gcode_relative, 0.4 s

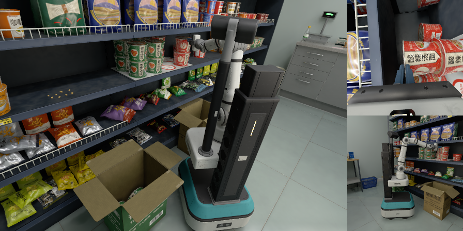R 708 126 1049, 95 30 0, 0 0 -100, 3. Base. Camera -870 520 1330, 84 -17 -52, -16 -98 8

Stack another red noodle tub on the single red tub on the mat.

G91 G1 X0.0 Y0.0 Z0.0 A0.0 B0.0 C0.0 S16.4
